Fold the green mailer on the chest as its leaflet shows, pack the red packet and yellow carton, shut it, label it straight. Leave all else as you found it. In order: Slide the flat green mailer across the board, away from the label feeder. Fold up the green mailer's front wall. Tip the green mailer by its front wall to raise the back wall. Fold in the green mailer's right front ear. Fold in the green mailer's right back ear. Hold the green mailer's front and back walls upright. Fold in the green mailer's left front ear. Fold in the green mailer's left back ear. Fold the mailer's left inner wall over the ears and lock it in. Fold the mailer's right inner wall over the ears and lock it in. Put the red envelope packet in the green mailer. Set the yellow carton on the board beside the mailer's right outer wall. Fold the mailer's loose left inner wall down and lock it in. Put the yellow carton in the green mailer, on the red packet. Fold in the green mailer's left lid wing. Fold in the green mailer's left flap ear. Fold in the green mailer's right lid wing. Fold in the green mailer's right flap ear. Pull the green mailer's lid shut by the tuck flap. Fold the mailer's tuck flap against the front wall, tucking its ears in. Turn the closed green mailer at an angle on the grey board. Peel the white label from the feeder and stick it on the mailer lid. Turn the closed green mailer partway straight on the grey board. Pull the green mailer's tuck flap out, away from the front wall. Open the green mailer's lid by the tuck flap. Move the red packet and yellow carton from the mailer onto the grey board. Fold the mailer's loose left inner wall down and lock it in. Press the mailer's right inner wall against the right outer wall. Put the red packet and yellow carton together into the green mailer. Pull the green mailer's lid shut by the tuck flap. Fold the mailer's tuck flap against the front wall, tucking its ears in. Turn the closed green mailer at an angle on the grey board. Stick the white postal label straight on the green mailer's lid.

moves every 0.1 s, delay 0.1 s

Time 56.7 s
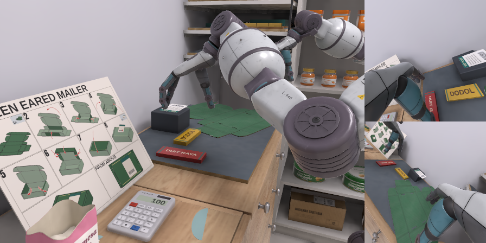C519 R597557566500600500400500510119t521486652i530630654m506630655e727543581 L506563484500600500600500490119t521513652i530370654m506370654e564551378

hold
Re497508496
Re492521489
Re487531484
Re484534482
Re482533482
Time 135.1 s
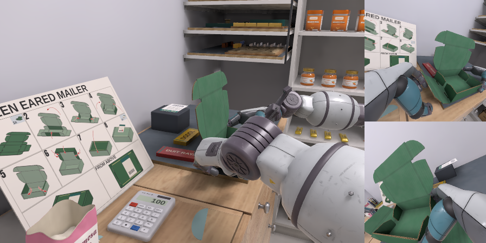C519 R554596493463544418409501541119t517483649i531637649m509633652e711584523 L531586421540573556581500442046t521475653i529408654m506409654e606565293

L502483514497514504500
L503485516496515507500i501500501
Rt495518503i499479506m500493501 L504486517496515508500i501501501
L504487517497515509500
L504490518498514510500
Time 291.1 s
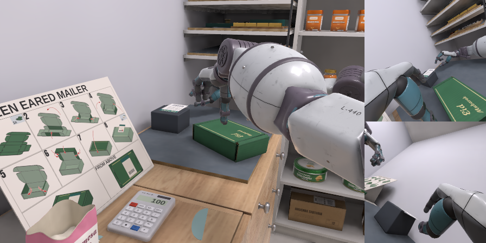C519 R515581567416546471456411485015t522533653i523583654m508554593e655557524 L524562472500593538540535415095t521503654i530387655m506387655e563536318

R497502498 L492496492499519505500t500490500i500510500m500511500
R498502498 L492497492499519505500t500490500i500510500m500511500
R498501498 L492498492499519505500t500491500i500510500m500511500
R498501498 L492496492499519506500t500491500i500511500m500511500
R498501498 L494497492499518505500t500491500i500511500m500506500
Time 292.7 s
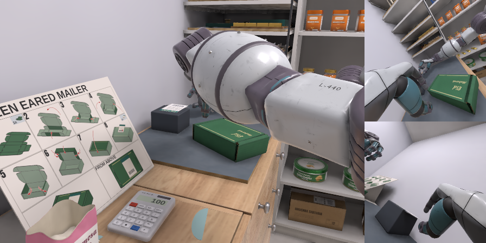C519 R513583565416546471456411485015t522533653i523583654m508554593e654556523 L519560465503594534491535407038t521472654i530413655m506413655e560531321

Lm500499500
R493502494
R481506482
R475507476t499503500i500498500e481495490
R480505481t500503500m500500499e486495493
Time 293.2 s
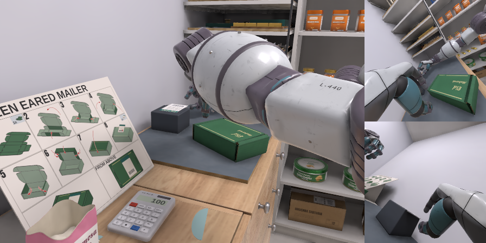C519 R507584559416546470456411485015t522533653i523583655m508554593e649555520 L519561465503594534491535407038t521472654i530413655m506412655e560531321

R488501490t500506499i501495499m500500497e492496496
R491501491t500501500i500499500m500501500e493499496
R493499493t500502500i500499500m500501500e494499497
Rt500499501i500502501m500500502e497500499
R499500499t500501500i500499500m500500501
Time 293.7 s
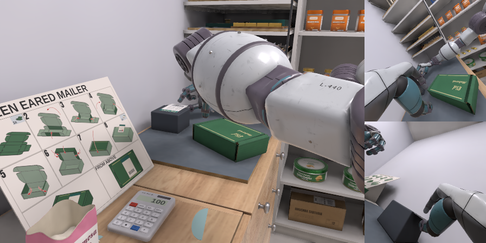C519 R503585555416546471456411485010t522537653i523580655m508555592e646554518 L519560465503594534491535407038t521472654i530413655m506412655e560531321

R500501500t500499500i500500501
Rt500503500i500497500
Rt500505500i501495500 L500499500
Ri501494500
Rt500505500i501495500
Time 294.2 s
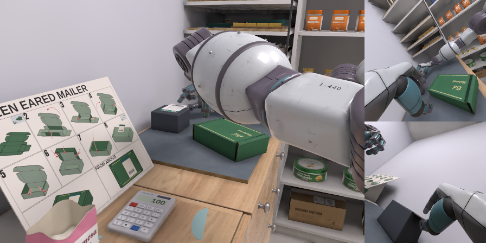C519 R503585555416546471456411485004t522541653i524576655m508554593e646554518 L519561465503594534492535407038t521472654i530413655m506412655e560531321

Rt500504500i500495500
Rt499504500i500494500
Rt499504500i500495500
Rt500504500i501494500
Rt500504500i501495500
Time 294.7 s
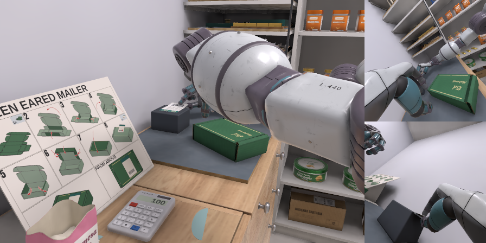C519 R503585555416546471456411485000t521547653i524569655m508554593e646554518 L519560465503594534492535407038t521472654i530413655m506412655e560531321

Rt500505500
Rt500502499i500497499
Rt501505498i501493498m500500498
Rt501508497i502490496m500499496
Rt501509497i502490496
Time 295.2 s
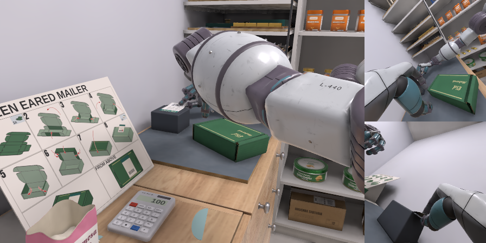C519 R503585555416546471456411485000t521548653i525566655m508554591e646554518 L519560465503594534492535407038t521472654i530413655m506412655e560531321

Rm500500496
Rm500500496
R500500500t501507498m500500496
Rm500500496
hold
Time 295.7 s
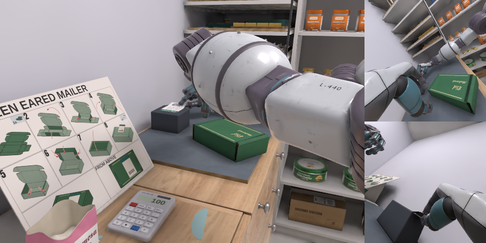C519 R503585555416546471456411485000t522550653i525567655m508554585e646554518 L519561465503594534492535407038t521472654i530413655m506412655e560531321

Rm500500496
hold
Rm500500496
hold
Rm500501498
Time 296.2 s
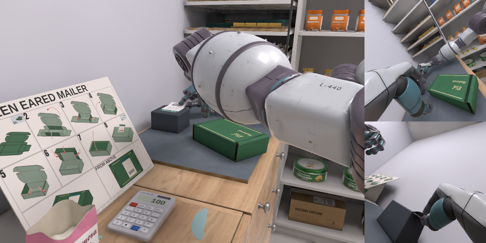C519 R503585555416546471456411485000t522550653i525567655m508554579e646554518 L519561465503594534492535407038t521472654i530413655m506412655e560531321

hold
hold
R502494501
R503488502
R505484504
R506481505
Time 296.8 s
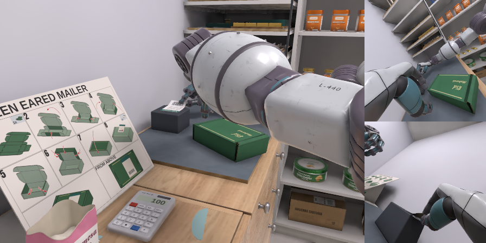C519 R504581556416547471456412485000t522550653i525565655m508555579e649556519 L519561465503594535492535407038t521472654i530413655m506412655e560531321

R505472503
R505464500
R513473487499503502500e535523503
R523491472497507503500e552539494
R531504460495509504500e561550483
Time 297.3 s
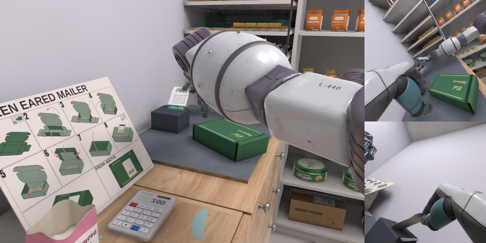C519 R509570552415546474456411488000t521550653i525565655m508555579e664564521 L519561465504594534492535407038t521472654i530413655m506412655e560531321

R535499455495511506500e560548473
R537501451495512506500e558547463
R538502450495512506500
R538503450494512505500
R538503450494512505500
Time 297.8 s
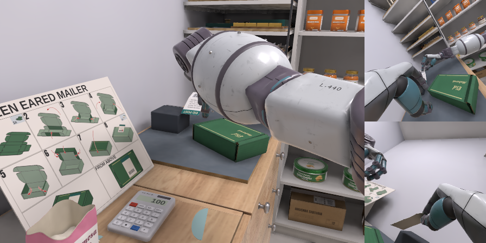C519 R528569529408538489462408504000t521550653i525565655m508555579e693586505 L519561465504594535492535407038t521472654i530413655m506412655e560531321

R537502450495512506500
R537502451495512506500e533531423
R537502451495512505500e531526416
R537502451495513505500e526521404
R530507459496511504500e515515403
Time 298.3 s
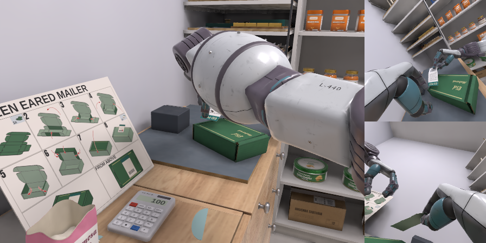C519 R547569506405530506472406519000t521550653i525565655m508555579e711600468 L519560465503594535492535407038t521472654i530413655m506412655e560531321

R516517478e502507427
R504520493e494502459
R499515501e495500482
Re498500495
hold
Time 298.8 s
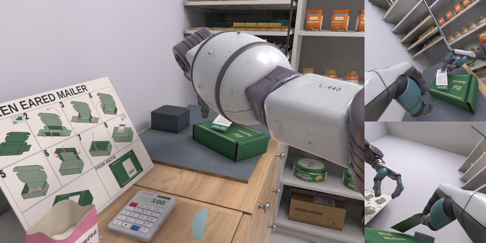C519 R551574501405528510475406522000t521550653i525565655m508555579e711602448 L519561465503594534491535407038t521472654i530413655m506412655e560531321

hold
hold
R497497497500503500500e496500492
R493495495500506500500e491500483
R490496491499507500500e485499471
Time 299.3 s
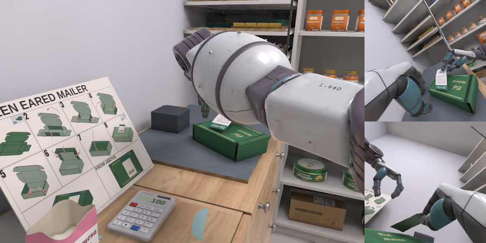C519 R550574500405528514475406523000t521550653i525565655m508555579e710602445 L519561465503594534492535407038t521472654i530413655m506412655e560531321

R490500490500507500500e482497465
R493505493500505500500e487497472
R497509498500503500500e494498485
R502512503e501500495
R504511504e503500499
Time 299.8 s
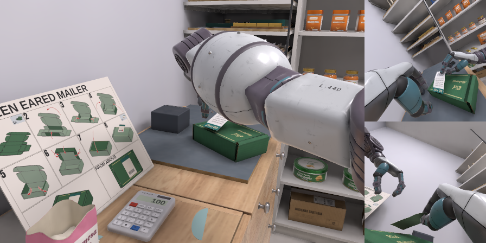C519 R548576497406528521477406526000t521550653i525565655m508555579e705601434 L519561465503594534492535407038t521472654i530413655m506412655e560531321

R505510504e505500501
R505510503e504500501
Re503500500
hold
R500499500
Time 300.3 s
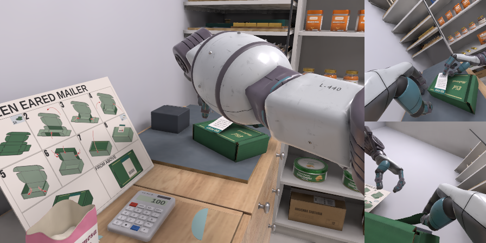C519 R549580499406528521477406525000t521550653i525565655m508555579e706601434 L519560465503594534492535407038t521472654i530413655m506412655e560531321

hold
R500499500
R498491499e501501508
R495482498e502502516
R494477497e501502519
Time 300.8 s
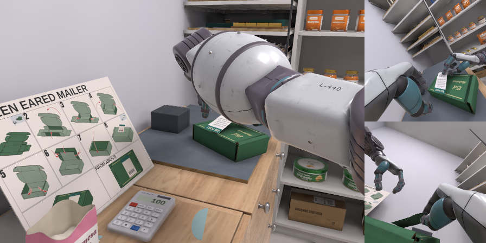C519 R549577498406528521477406526000t521550653i525565655m508555579e707601437 L519561465503594534492535407038t521472654i530413655m506412655e560531321

R492477500500499500500
R482480517500494500500t502507497m500501500
R470484535500488500500
R464487548501486500500
R464489551500485500500e474479596
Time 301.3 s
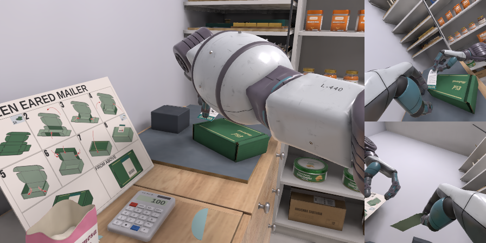C519 R537567508404528509475406522000t522549652i525565655m508556579e701600469 L519560465503594534492535407038t521472654i530413655m506412655e560531321

R464488549500485500500e468474582
R464487548500484499500e463470571
R463493547500484499500e458467560
R463501549500485499500e451467546
R462506549500485499500
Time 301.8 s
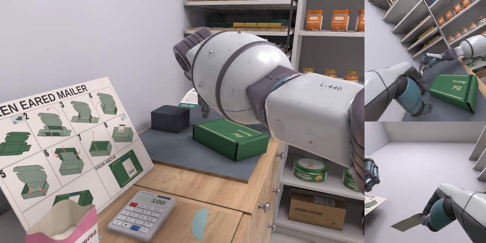C519 R518563531405527483470406514000t522549652i525565655m508556579e681585501 L519560465503594534492535407038t521472654i530413655m506412655e560531321

R463506547500485499500
R468503541500488499500
R474503534500490499500
R478503529500491498500
R485508521502494498500
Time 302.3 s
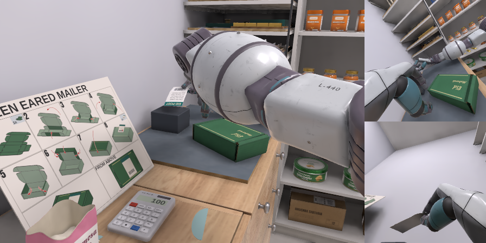C519 R503566549411527463468405508000t522549652i525565654m508556579e652563514 L519561465503594534492535407038t521472654i530413655m506412655e560531321

R493520510503498497500
R500528505505500496500
R503523508507500496500
R503513508507500497500
hold
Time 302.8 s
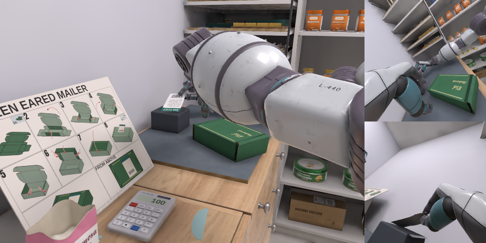C519 R502576554413534463464407499000t522549652i525565654m508556579e645555517 L519560465503594534491535407038t521472654i530413655m506412655e560531321

R500502500
R500500500
hold
R501505501503500498500e504499505
R501512503507501496500e505497507
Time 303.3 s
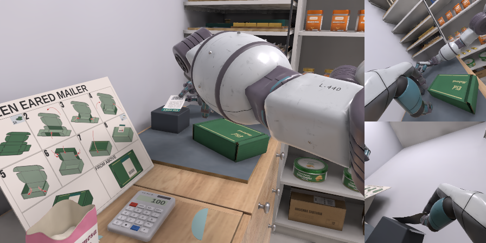C519 R502577554414536464463407497000t522549652i525565654m508556579e645555518 L519561465503594534492535407038t521472654i530413655m506412655e560531321

R502515504509501495500
R501514503509500495500
R501512501507500496500
R500508500505500498500t502507498i500493498
R500506499t501503499i500497499
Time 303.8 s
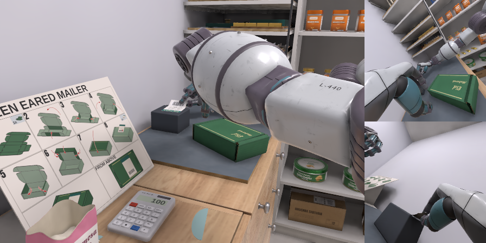C519 R503583556416546470457411485000t521550652i525565655m508556579e647554520 L519560465503594534491535407038t521472654i530413655m506412655e560531321

R499503499t501500500i501500500
Rt500499500
Ri500501500
Rt500499500
Rt501498500i500502499
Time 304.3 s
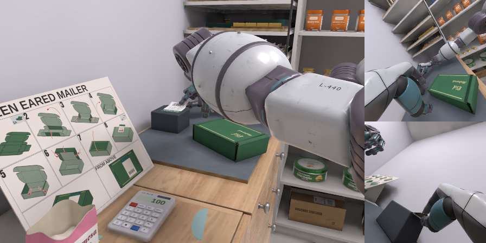C519 R503584556416546471456411485000t521548652i525567655m508556579e647554520 L519561465503594534491535407038t521472654i530413655m506412655e560531321

Rt501493500i499507499m500499502
Rt501487501i498512500m500499507
Rt502484501i498512501m500499508
Rt502486501m500500504
Rt502487500m500498505
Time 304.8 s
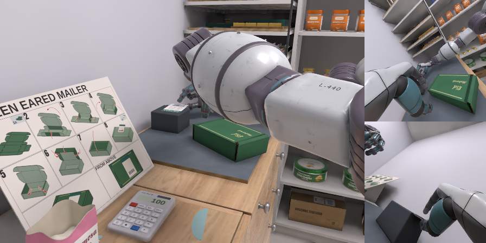C519 R502584555416546470457411485012t521535653i523580655m508555586e646553520 L519561465503594534492535407038t521472654i530413655m506412655e560531321

Rt502492500m500498505
Rt500503500
Rt499508501m500501503
hold
hold
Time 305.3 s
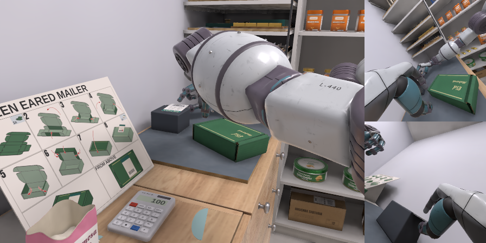C519 R503584555416546470456411485013t521534654i523581655m509553592e646554520 L519560465503594534491535407038t521472654i530413655m506412655e560531321

Rt500502500m500501501
hold
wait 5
R508501507
R515501513 L500500501500499500500
R515501513 L503502504500492498500
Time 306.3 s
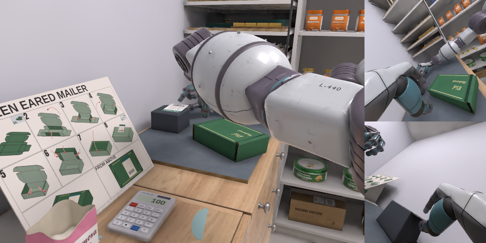C519 R506585558416546471456411485012t522535654i523580655m509554593e649554521 L519561465503594535492535407038t521472654i530413655m506412655e560531321

R508498508 L506503507500486495500
R504498504 L507503508501482494500
R503498503 L507503508502481494500e501498492
R503499503 L508504509502481494500
R504499503 L508503510502482495500
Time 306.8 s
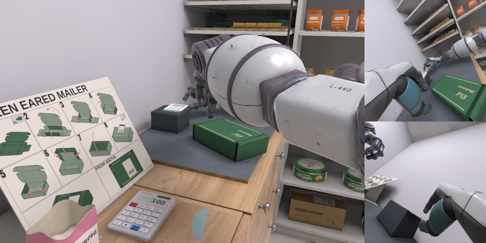C519 R509584561416546470456411484012t522535654i523581655m509554593e651555522 L522562469502593536523535409038t521472654i530413655m506412655e561530318

R504499504 L508503510501482495500
R504500504 L508503509501482494500
R504499504 L507503509501481494500
R504499503 L507504509501481495500
R504499503 L508504510501481495500
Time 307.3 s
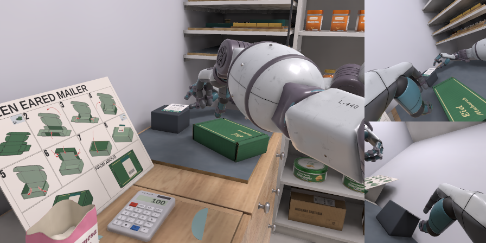C519 R511583562416546470456411485012t522535654i523580655m509554593e652555523 L526564474500592538554532422038t521472654i530413655m506412655e564539321

R503498503 L508504510501481495500
R503498504 L508504510501481495500
R504499504 L508504510501482495500
R504499503 L507504509501481494500e509520523
R504499502 L507504509500481494500t500501500i500498500m500499500
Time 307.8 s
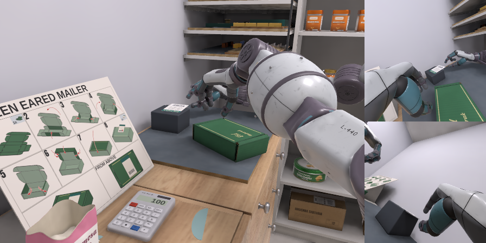C519 R513583564416546471456411485012t522535654i523580655m509554593e654556524 L529565479497591540579527445038t521472654i530413655m506412655e570551330

R506497500 L507504509500482495500t500504500i500495500m500496500
R508495498 L508506509500483495500t500508500i500492500m500492500
R510494497 L507506509500483495500t500510500i500490500m500490500
R510493497 L507506509500483495500t500511500i500489500m500489500
R510494497e518506505 L507507508500483495500t500512500i500489500m500489500
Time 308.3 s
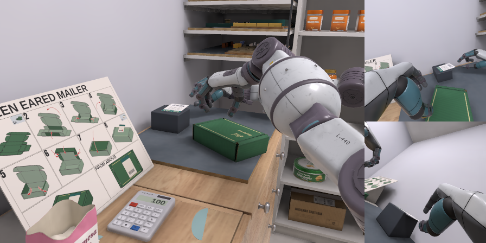C519 R517580564416547471456411485012t522535654i523581655m509554593e661559525 L532567483494591541594519472060t521482654i530402655m506402655e575560343

R509494496e517505505 L507508508500484495500t500512500i500489500m500489500
R510493497e516505503 L507507509500484495500t500512500i500489500m500489500
R510494496 L507507509500484495500t500511500i500489500m500489500
R510494496 L507507509500483495500t500511500i500489500m500489500
R510494497 L507507509500483495500t500511500i500489500m500489500e509507531
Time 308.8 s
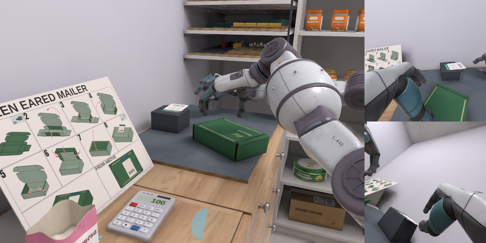C519 R521577562416547471456411485012t522535654i523581655m509554593e669562527 L535571487491591541600510501096t521500654i530384655m506384655e580566357

R509493497 L507506509499483495500t500511499i500489500m500489500
R509493496 L507506509499484494500t500510498m500489500
R509493496 L507506509500484494500t501510496i500491497m500489498
R510493497 L507506509500484495500t500511495i500490495m500489495
R510494497 L507506509500484495500t500513493i500488493m500489493
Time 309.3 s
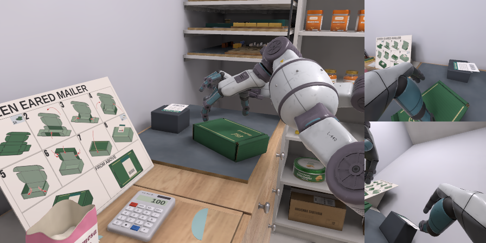C519 R526573560416546471456411485012t522535654i523581655m509554593e677565528 L538573491488591539596500529119t522516650i530368652m505367653e586569373

R510493497 L508507509500483494500t500512493i500488493m500489493e511501531
R510494497 L507507509500483494500t498511494i500488492m500489493
R509494497 L506506509500485495500t500508495m500492494
L504504506499490497500t498505497i500495496
R502499499 L502502502499496499500t501502498
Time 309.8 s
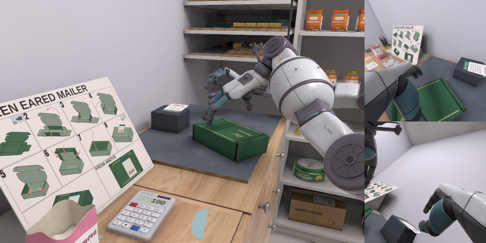C519 R531570559416546471456411485012t522535654i523580655m509554593e683566529 L541576495486592536584491553119t521532642i530353642m505352643e591570386

hold
L500500499
R500500499
hold
hold
